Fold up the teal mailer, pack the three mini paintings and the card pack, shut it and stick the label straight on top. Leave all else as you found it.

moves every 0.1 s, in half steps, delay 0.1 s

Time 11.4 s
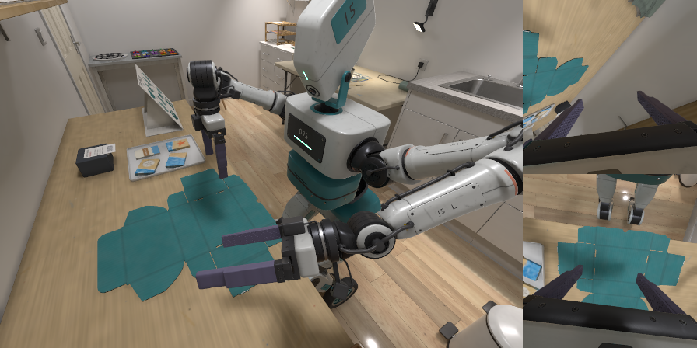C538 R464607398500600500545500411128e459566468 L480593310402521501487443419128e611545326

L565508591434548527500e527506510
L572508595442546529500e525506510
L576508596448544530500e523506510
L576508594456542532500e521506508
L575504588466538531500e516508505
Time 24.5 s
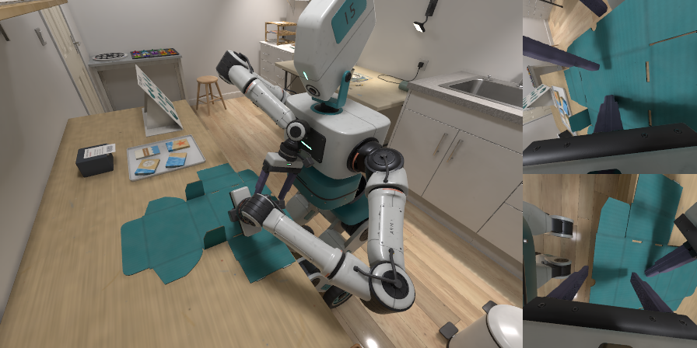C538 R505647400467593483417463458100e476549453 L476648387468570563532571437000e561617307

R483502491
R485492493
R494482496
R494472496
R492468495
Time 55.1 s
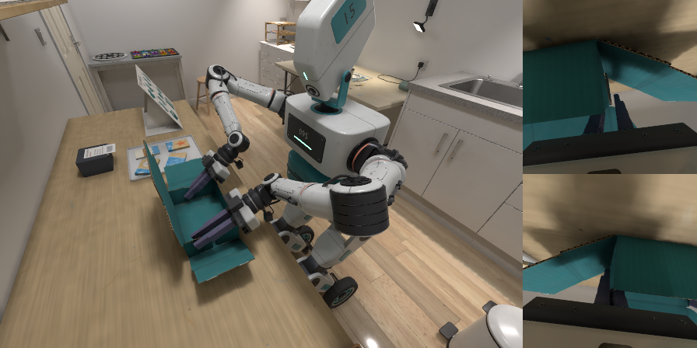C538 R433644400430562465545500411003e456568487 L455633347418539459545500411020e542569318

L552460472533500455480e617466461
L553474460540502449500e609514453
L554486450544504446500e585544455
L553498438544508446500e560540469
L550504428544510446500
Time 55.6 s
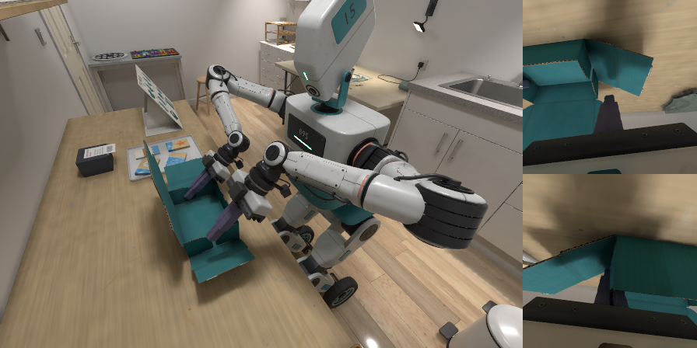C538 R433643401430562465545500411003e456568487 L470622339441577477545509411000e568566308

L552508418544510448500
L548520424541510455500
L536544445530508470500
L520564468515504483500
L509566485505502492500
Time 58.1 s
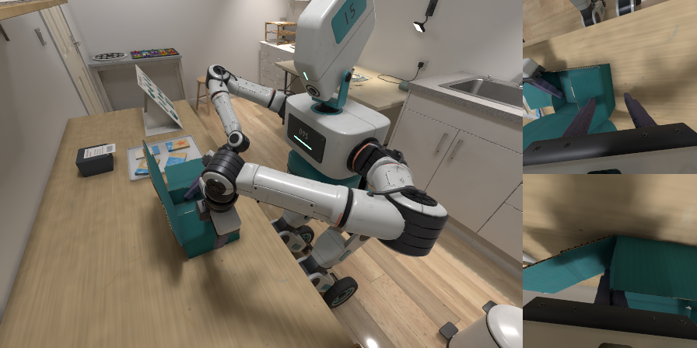C538 R433644401430562465545500411003e456568487 L468625347477594526543534416067e556570310

L485528533
L486530527500500502495
L489532519
L493532515500500500488
L495530510496500496500
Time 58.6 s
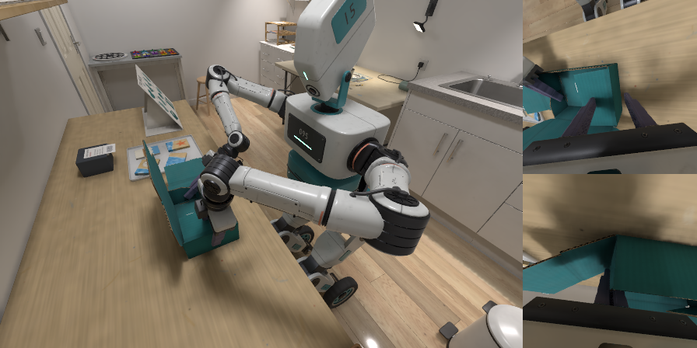C538 R433643401430562465545500411003e456568487 L465632354476594526543534416067e552572311

L498530504487500493486
L500526500479500488500
L502526496471500484487e457472538
L503532492469500484500e457474540
L505536490473500486500
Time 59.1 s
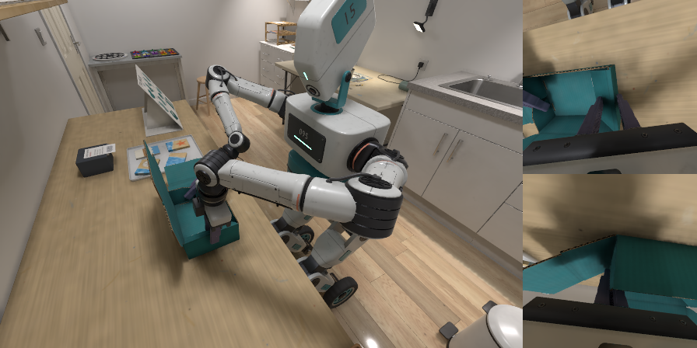C538 R433644401430562465545500411003e456568487 L464639355485598509545515412033e544569317

L505542488479500490500
L503540492485500493497
L504524494
L504514494498500498469
hold
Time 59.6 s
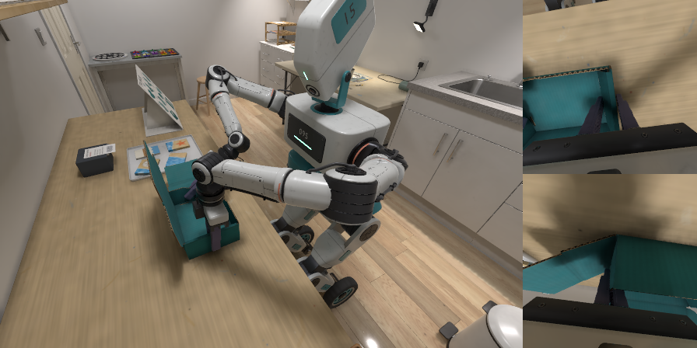C538 R433644400430562465545500411003e456568487 L465646354492600497546501411027e536568322

L504508494
L505508492496500498500
L505508488
L505508490
hold
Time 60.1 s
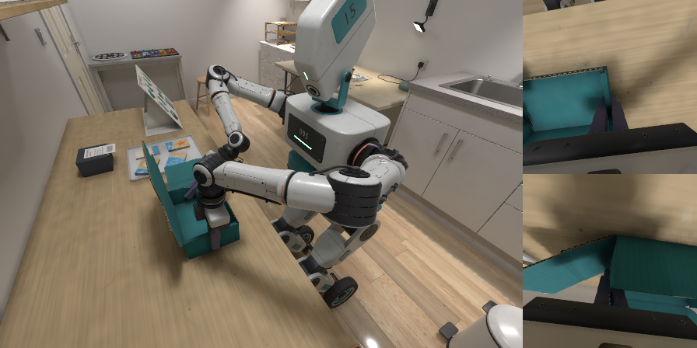C538 R433643401430562465545500411003e456568487 L465646352492600497546501411009e538569321

hold
L502514496498500500497
L502520496
L502528496
L502534496500498498504
hold
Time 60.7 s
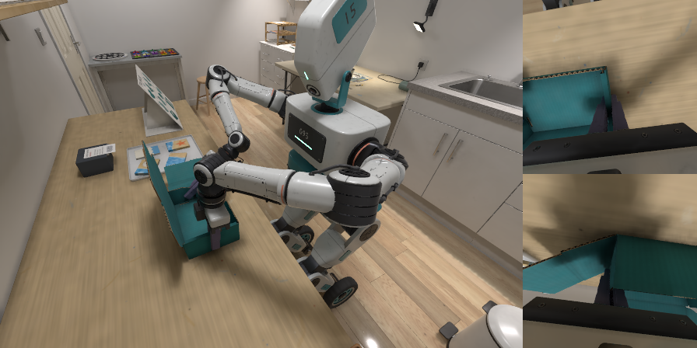C538 R433643401430562465545500411003e456568487 L465647352491600496545500411009e537569321

L504524498500500498504
hold
L504516498
L504508498
L504500498
L504498498
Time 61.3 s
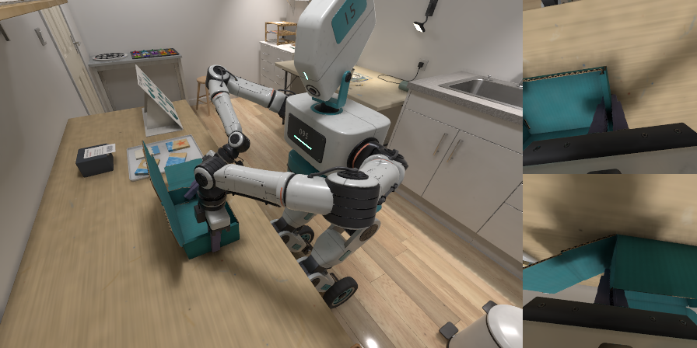C538 R433644401430562465545500411003e456568487 L465649352491600496545500411009e537570321

hold
hold
R498500500500500500517 L500500498
hold
hold
R500500502
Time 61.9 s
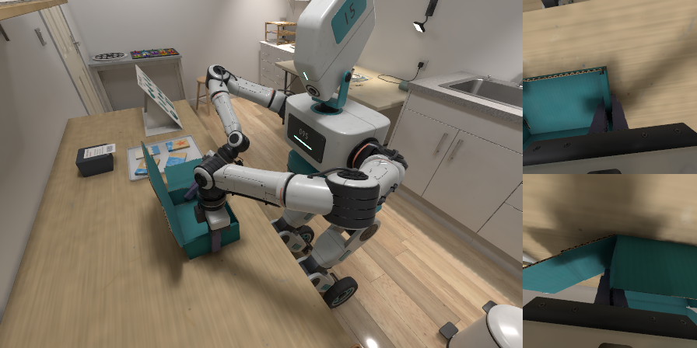C538 R433644400430562465545500411011e456568487 L466649352492600496546500411009e537570321

hold
hold
R504494502
R519456513
R528418526500500496489
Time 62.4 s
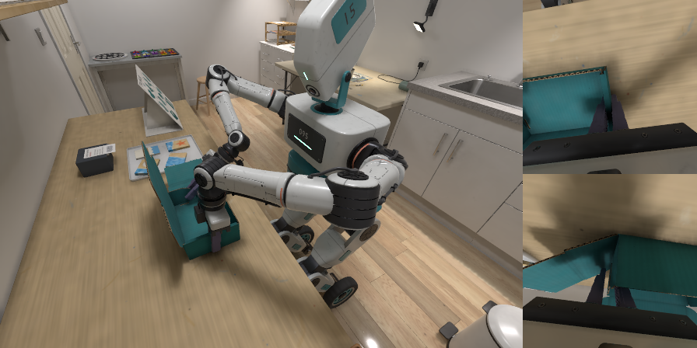C538 R434642401430562465545500411020e457567488 L466649352492600496545500411009e537570321

R510414545504500478500
R481430562509498457480
R462450575510494443500
R454470584511492435500
R451490594513490431500
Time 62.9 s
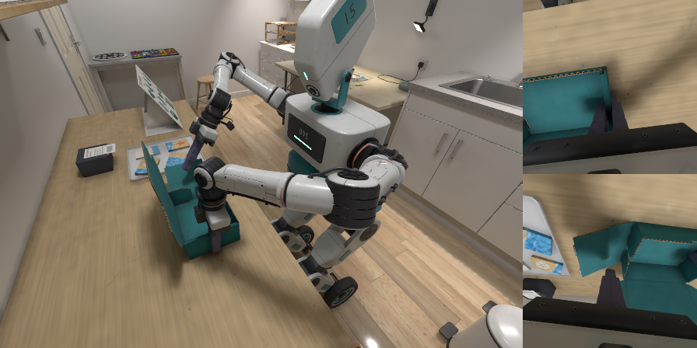C538 R431623417456584468546490412000e464561511 L466649352492600496545500411009e537570321

R457510596513488433500
R470538577510490447500
R480560552507492465500e485526491
R488568527507496483500
R497560508
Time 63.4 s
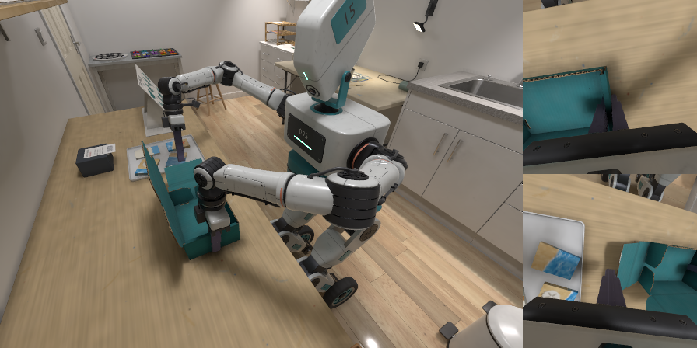C538 R422631437503596474545475414000e462571517 L466649352492600496545500411009e537570321

R500536502
R500512502
R500502500
hold
R502498496
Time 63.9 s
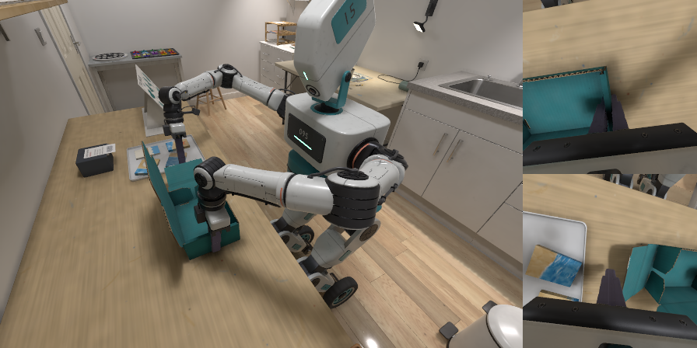C538 R422638437504597475545476414000e461573517 L466649352492600496545500411009e537570321

R512488477500502500500
R523474456500504500500
R524460450
R524452450498500500500
R529454439492500497500e497476468
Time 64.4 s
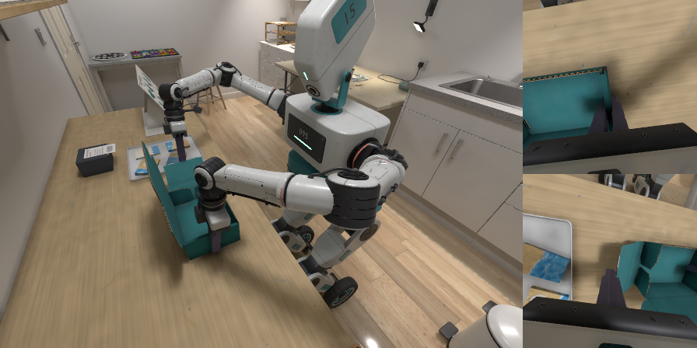C538 R426631429503597475543476413000e460570512 L466649352492600496546500411009e537570321

R536458425487500493500e497480468
R534468429487500493500e495488468
R528478444490500495530e496492474
R519488460
R514498473498500500540
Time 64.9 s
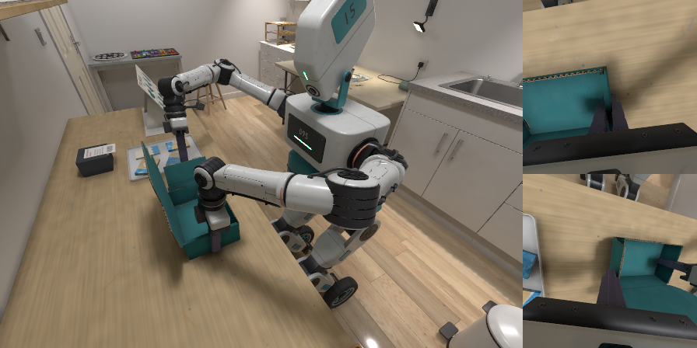C538 R434622412507594466542467416000e460566504 L466649352492600496546500411009e537570321

R509510481498500500540
R507518485498500500540
R510522479500500500530
R515524467
R517526465
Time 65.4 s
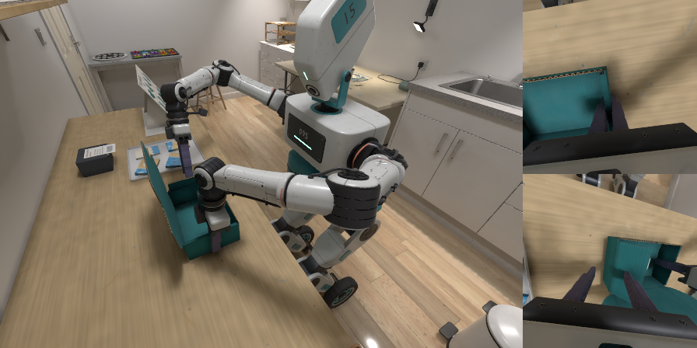C538 R437626406507594466542466416067e459566500 L466649352492600496546500411009e537570321

R516528471498500498495
R510530479
R509532483500500500488
R505532488504500502500
R504530494508500505484
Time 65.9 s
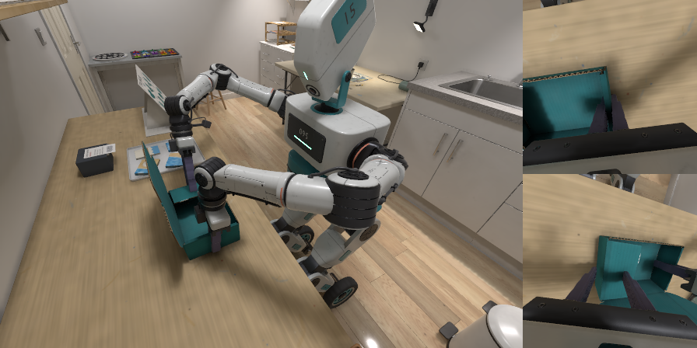C538 R440633399507594466542466416056e457568495 L466649352491600496545500411009e537569321

R500526498519500511500e505480459
R500524502529500514487e509470439
R496526506531500516500e509476437
R496536506527500514500e508488443
R496546506521500510500
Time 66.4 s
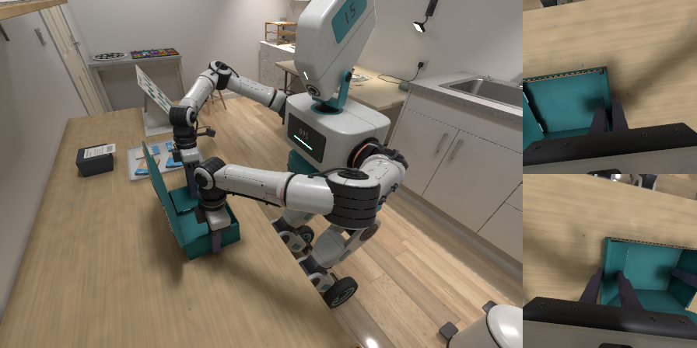C538 R440640400497599487544489411034e458564483 L466649352492600496546500411009e537569321

R496546506515500507496
R496528506
R498512504502502502500
hold
hold
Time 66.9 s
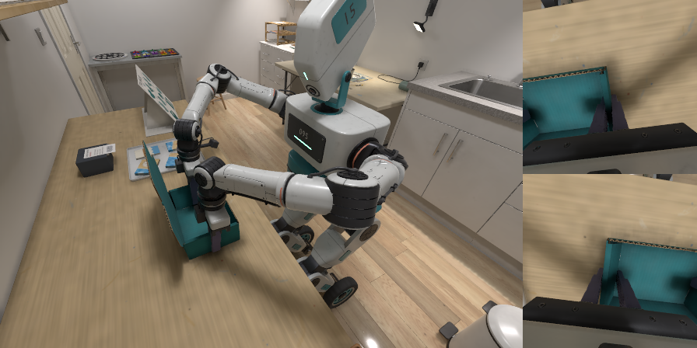C538 R440647401492600496544500410030e458564476 L466649352492600496546500411009e537570321

hold
R498502502500500500470
hold
hold
hold
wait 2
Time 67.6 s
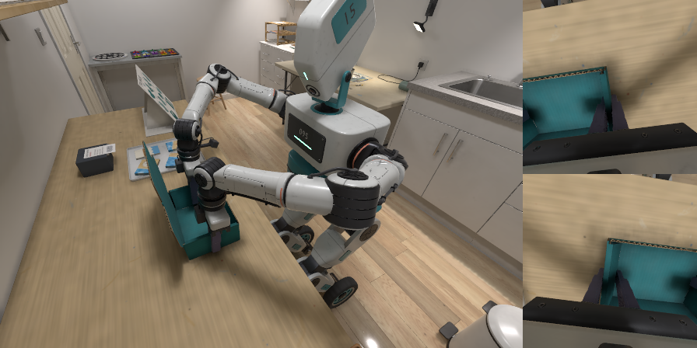C538 R440647401493600494544498410026e458564477 L466649352492600496546500411009e537570321

R498504502
R496504506
hold
R500502500
hold
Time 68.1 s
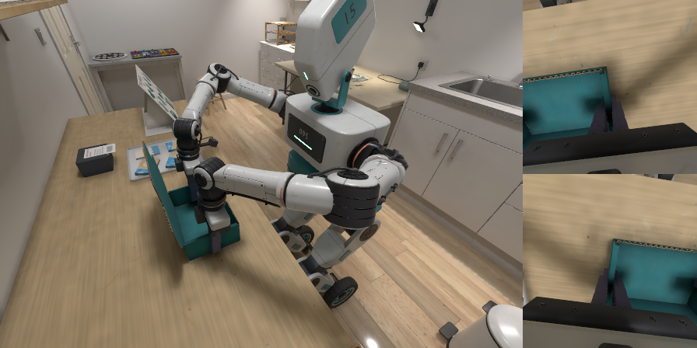C538 R439647402492600496545500410009e458564477 L466649351492600495546499411009e537569321

hold
R500510500500500500504
R502516500
R500524500
R500530500
hold
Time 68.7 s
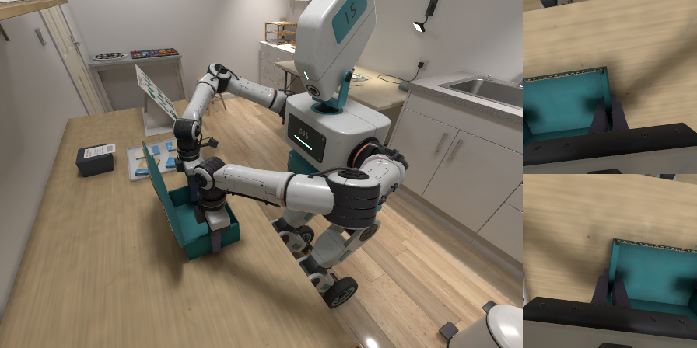C538 R439648402491600496545500411010e458565477 L466648352492600496546500411009e537570321

R502522500502504498504
hold
R502516500500502498500
R502508500
R502500500
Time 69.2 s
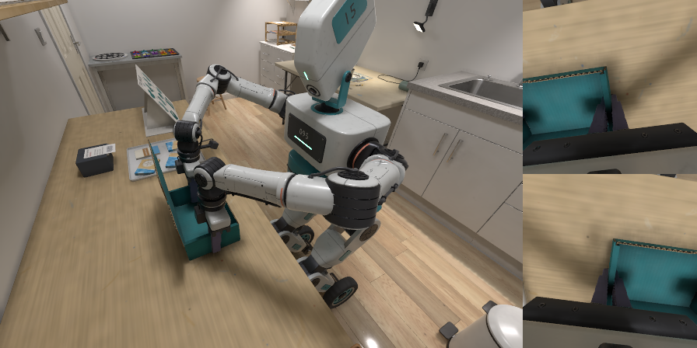C538 R439649402492600496545500411009e458565477 L466649352492600496546500411009e537570321

R502498500
hold
hold
R502498498500502498513 L500500502500500500513
hold
hold
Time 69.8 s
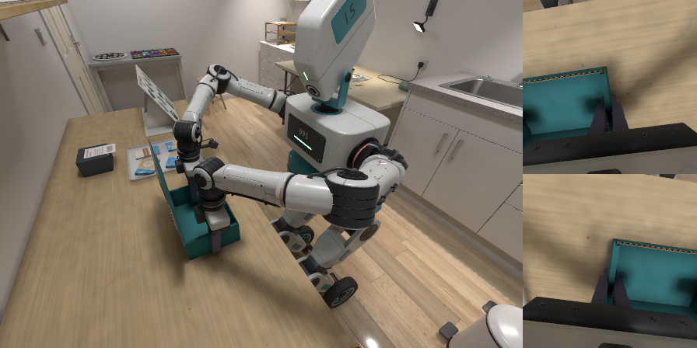C538 R439649403492600496544500410009e458565477 L466649352493600496545500411009e537570321

R500500498500500500500
R500494500 L500494500
R500460500 L500460500
R500424500e516466505 L500424500e511464509
R500408500e518460505 L500408500e511458513
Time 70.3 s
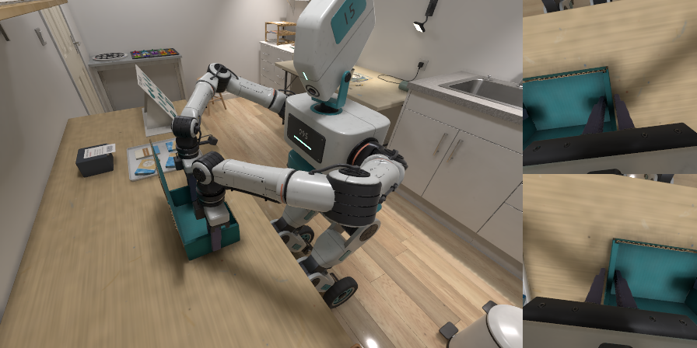C538 R439643402492600496544500410022e458564477 L466643352492600496545500411022e538568322

R500414500500500500478e518468501 L498416500500500500478e507466513
R500448498 L492450499
R504484494 L488484499500502500500
L490500499
R500504498 L496504500500502500500
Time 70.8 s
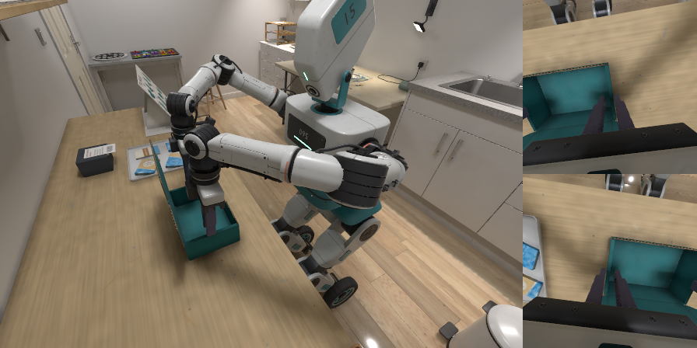C538 R439628402492600496544500410010e462557477 L464628352492600496545500410016e539561325

R500514500 L500514500
R500526500 L500526500
R498528500 L500528498
R500522502 L500524500
R498528502 L500530500
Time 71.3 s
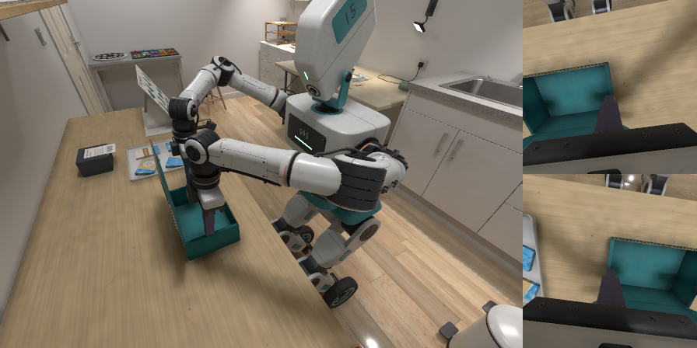C538 R439631401492600496544500410000e461558477 L464631352491600496544500410000e538563324

R498532502 L500534498
R498532502
R498532502
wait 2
R498530502 L502530498
R498520502e496494498 L502520498e500494496
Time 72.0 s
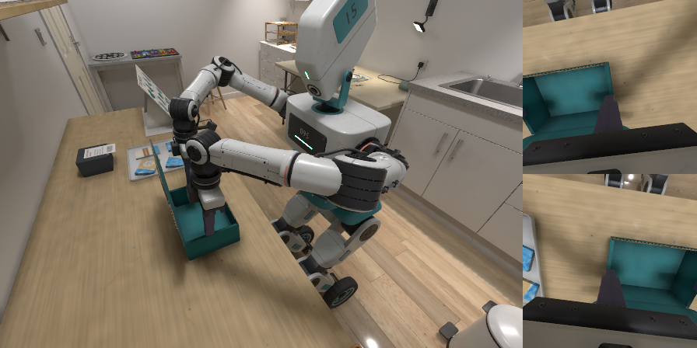C538 R439632401491600495544499410000e461559477 L464632352491600496544500410000e538563324

R498506502e496480498 L502506498e498480496
R498486502e496466500 L500486498e498468496
R498462502e500456502 L500462498e500458498
R500442500e502450502 L500442500e502450500
R500446500e502452500 L502446500e502452500
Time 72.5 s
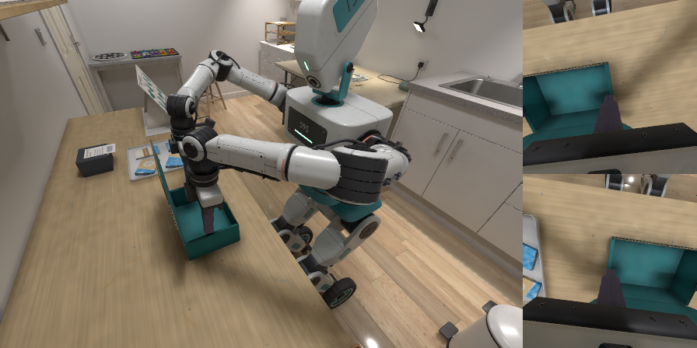C538 R439628402492600496544500410000e461552477 L464628352492600496544500410000e538557324

R500456500e500456500 L500456500e500456500
R500460500e500458500 L500462500e500458500
R500460500e500460500 L500460500e500458500
R500460500e500460500 L500460500e500460500
R500462500e500460500 L500462500e500460500
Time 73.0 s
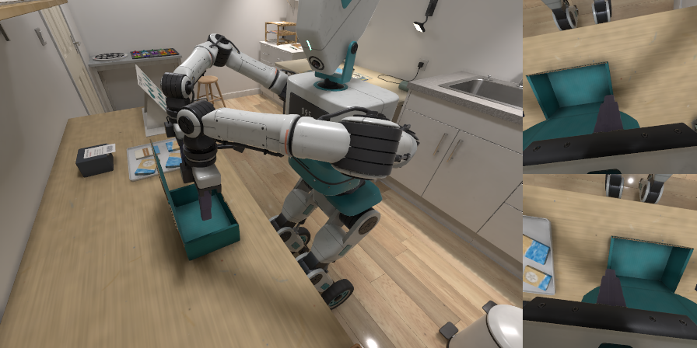C538 R439614402492600496544500410000e461540477 L464614352492600496544500410000e538544324

R500464500e500462500 L500464500e500462500
R502466500e500464500 L500466500e500464500
R500464500e500464500 L500466500e500464500
R500462500e500462500 L500462500e500464500
R500464500e498464500 L500464500e500464500
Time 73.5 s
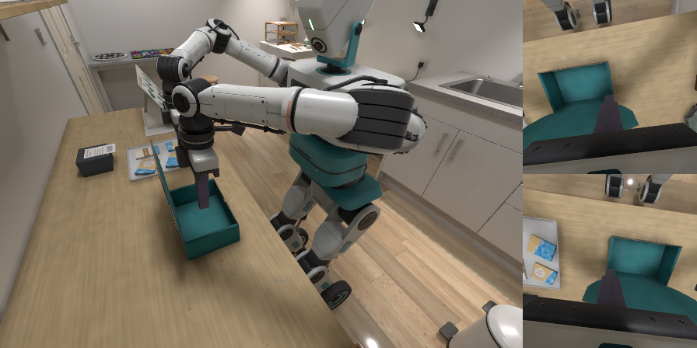C538 R439604402492600496544500410000e461529477 L464604352492600496544500410000e538534324

R500474500e498466498 L500472500e498466498
R500486500e498476498 L500486500e498476498
hold
hold
hold
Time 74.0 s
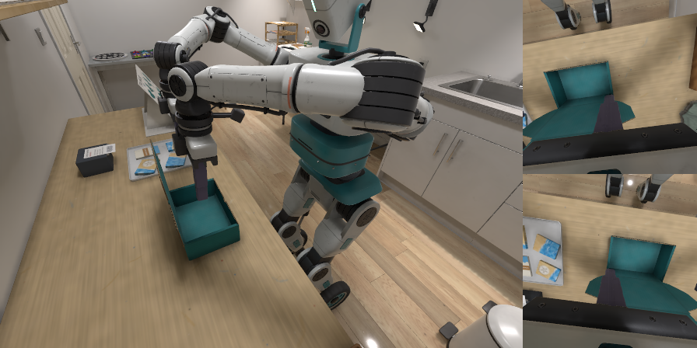C538 R439598402492600496544500410000e461522477 L464598352492600496544500410000e538526324

hold
R479518536498532506514
R458540574499564510529
R453548590497574510500
R453546588499576512540
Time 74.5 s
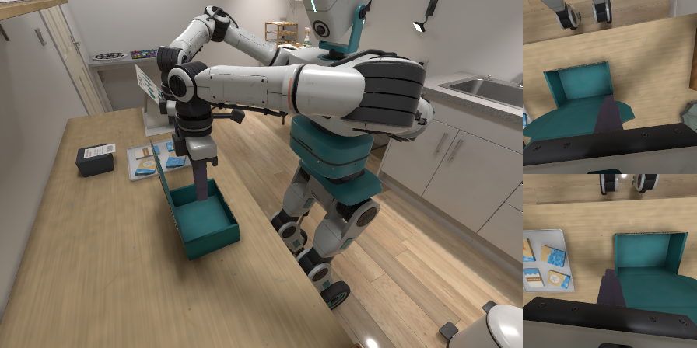C538 R435603410488599498522501402000e460522483 L464598352492600496544500410000e538527324

R455546586501576512528e493516539
R453546586503576512521e487532535
R453548590505576510500e483546533
R453548588507574509514e486542525
R453546588509574509500e485546517
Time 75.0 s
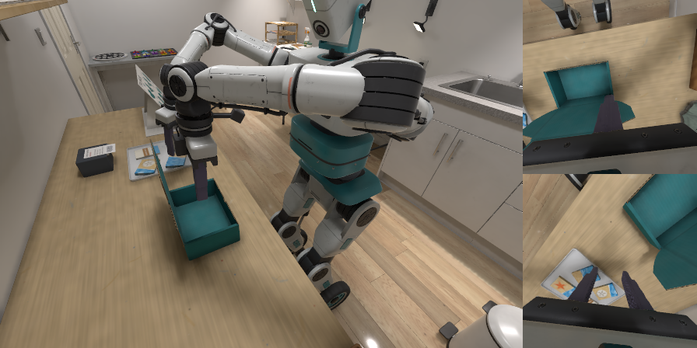C538 R422616434480597511452500412057e458528495 L464598352492600496544500410000e538527324

R453546588511576509514
R453546586511576507500e486548501
R454546584511572507509e486552499
R464540573508562505500e489538493
R472528554508546503500
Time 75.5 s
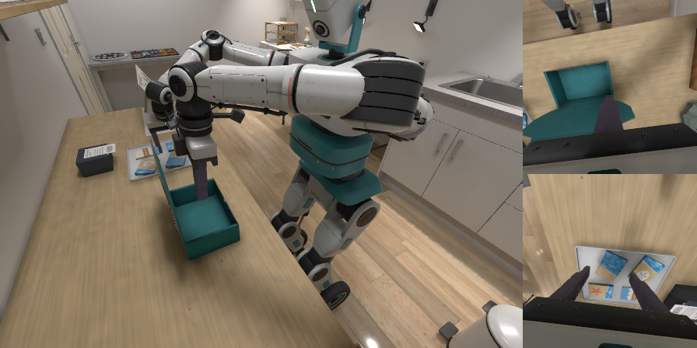C538 R409629458489594532406501466094e454542497 L464598352492600496544500410000e538527324

R484514529504524504500
hold
R500500500500500502500
hold
R500506500500500500500 L504500496
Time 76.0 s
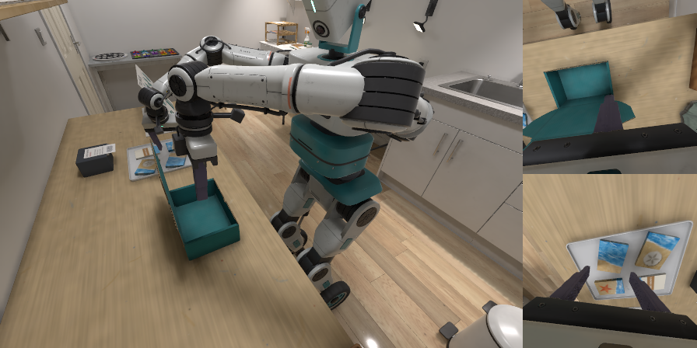C538 R405632465495593537401500488094e453545495 L464598352492600496544500410000e538527324

R498532502500504500500 L520500474
R496560502500506500500 L540500451
R496562500500504500500 L549500440
R498548498 L551500440
R500532500 L552500442
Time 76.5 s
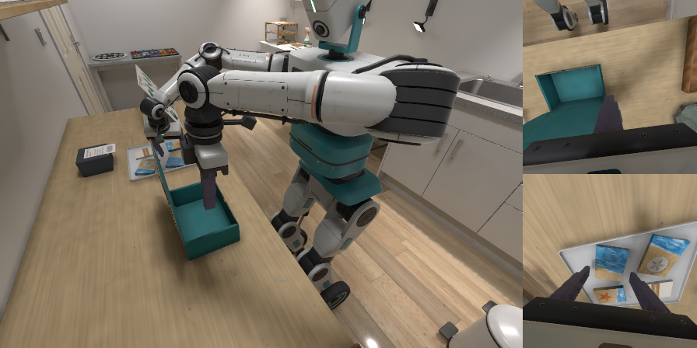C538 R404643466496593537400500491094e452550493 L471598343492600496544500410000e546528317

R500522500 L548500446e554504472
R500512500 L529500466
hold
hold
hold
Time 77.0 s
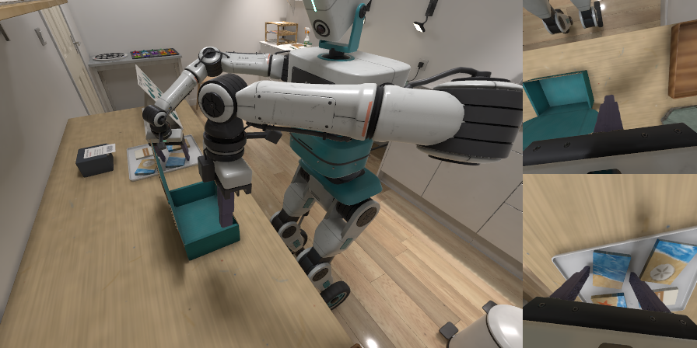C538 R405648466496593537400500491094e452553492 L481598332492600496544500410000e558529311

hold
hold
hold
R500498498
hold
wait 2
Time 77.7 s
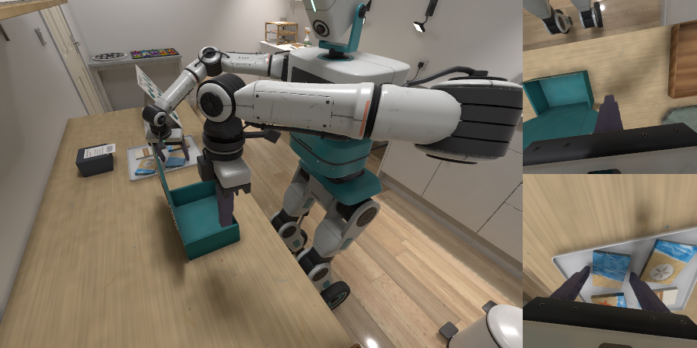C538 R404648465496593537400500491094e452553492 L481598332492600496544500410000e557529311

R500500500500500500471
hold
hold
hold
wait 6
R502446500
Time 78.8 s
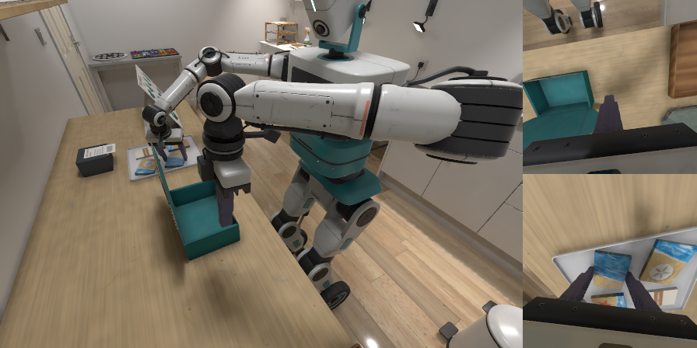C538 R404648465496593537400500491075e452553492 L481598332492600496544500410000e557529311

R507396493500498500500
R522398468500480500500
R539432441502460498500
R555460415502444498500
R566474398500434500500e506466471
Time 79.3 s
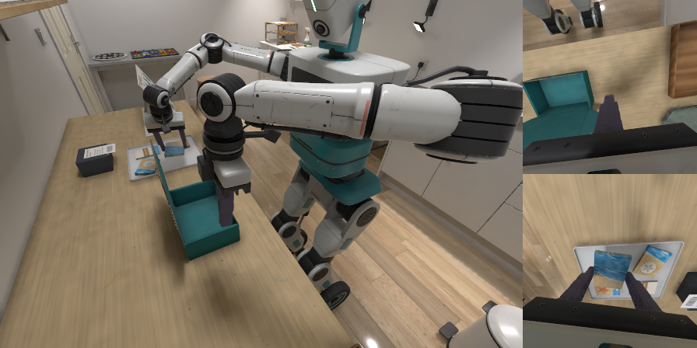C538 R410628456488593535405500470075e453542495 L481598332492600496544500410000e557529311

R570480392500430500500
R572482392500428498500
R572484390500428498500
R572482390500428500500
R571480388500428500500e510480445
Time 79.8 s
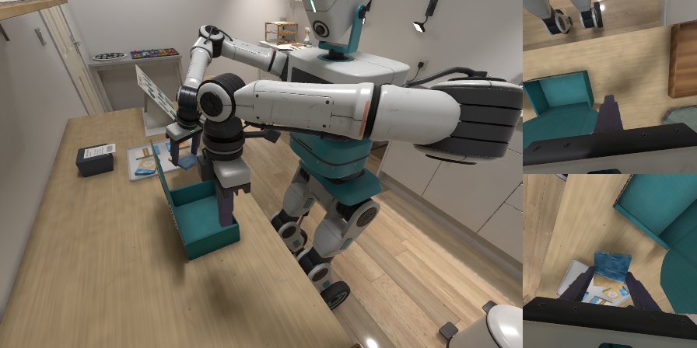C538 R430622426468593521445500416075e455535485 L481598332492600496544500410000e557529311

R573482388500428498500e512482445
R573482386500426498500e512488447
R571484386498426498500e512494447
R559494387498430500500
R542510392500436500500
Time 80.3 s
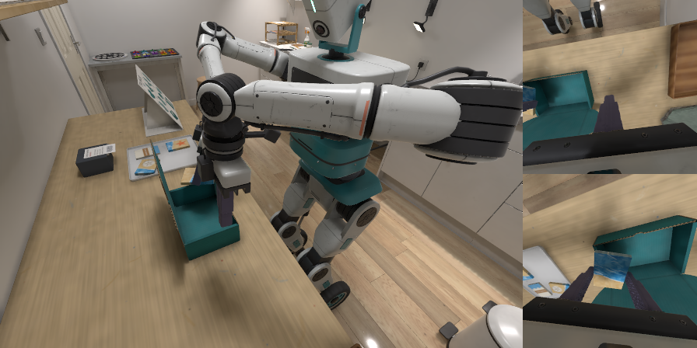C538 R450618395463593496512500401075e458531469 L481598332492600496544500410000e557529311

R515526409500450498500
R494534430498468498500
R489524463498484500500
hold
hold
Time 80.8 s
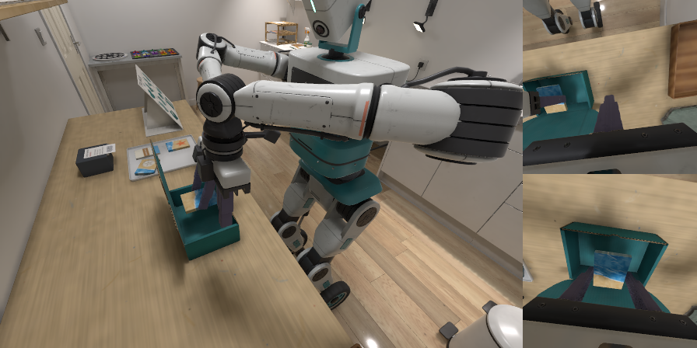C538 R452623377466593484545501411075e459538458 L481598332492600496544500410000e557529311

hold
hold
R500502500
hold
R500504500
hold
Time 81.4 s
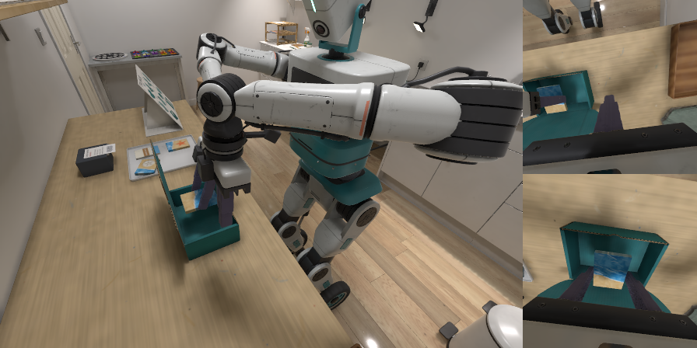C538 R452623377466593484544500410075e459538458 L481598332492600496544500410000e557529311

hold
hold
R502538500
R504578500
R502594500
R502586500
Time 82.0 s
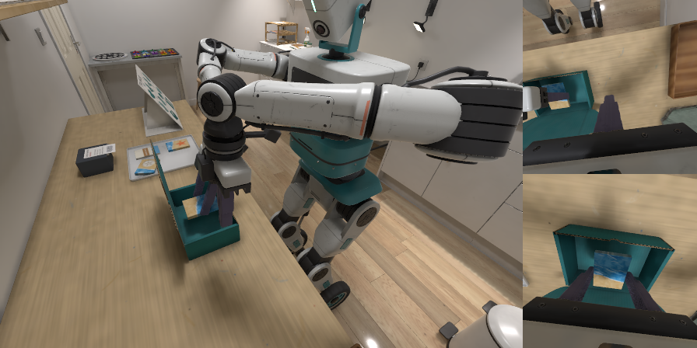C538 R453632377466593484544500410075e459543456 L481598332492600496544500410000e557529311

R502562500
R502536500
R500518500
R500512500500500500518
hold
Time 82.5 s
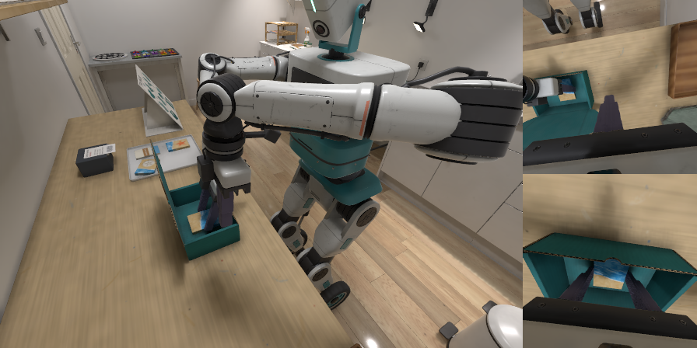C538 R453647377466593484544500410075e459551453 L481598332492600496544500410000e557529311

hold
hold
hold
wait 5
R500498500
hold
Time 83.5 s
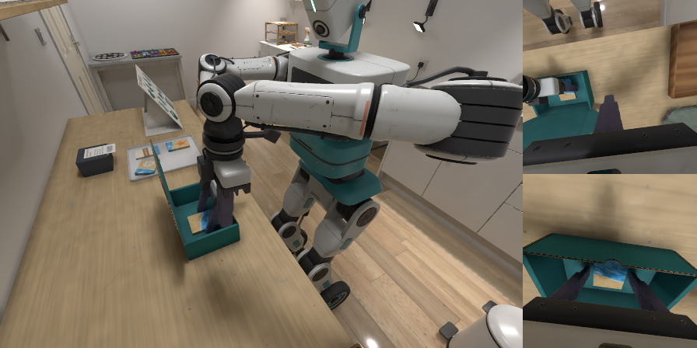C538 R453648377466593484544500410093e459552453 L481598332492600496544500410000e557529311

hold
hold
R500444500
R498390504e500432524
R489386519e499426538
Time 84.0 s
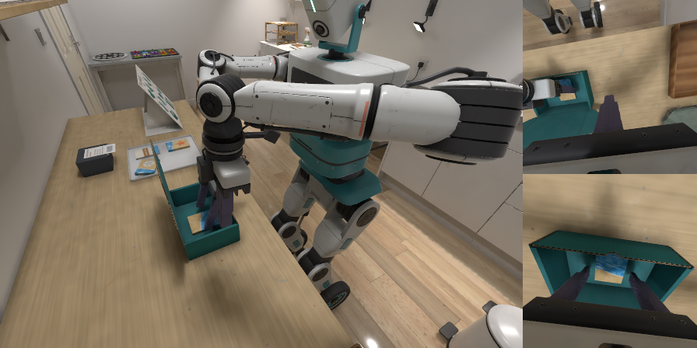C538 R453639377466593483544500410093e459549454 L481598332492600496544500410000e557529311

R475412538500504500504
R453448568500508500500
R435480593500512500506
R426494608500514498500
R426496610502514498503
